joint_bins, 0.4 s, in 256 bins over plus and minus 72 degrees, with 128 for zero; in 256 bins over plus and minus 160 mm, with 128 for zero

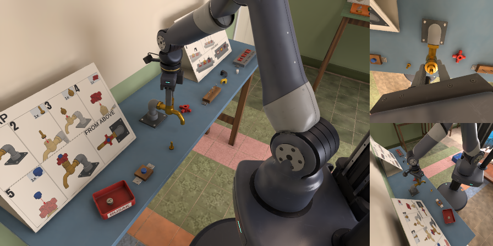R joints 49 41 85 0 54 -42, 369 -358 131, 0 0 -100, -13 -99 0, 30. Torso joints 548. Camera 352 394 686, -4 -75 -66, -100 1 6

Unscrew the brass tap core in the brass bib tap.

128 128 128 129 128 45 0 128
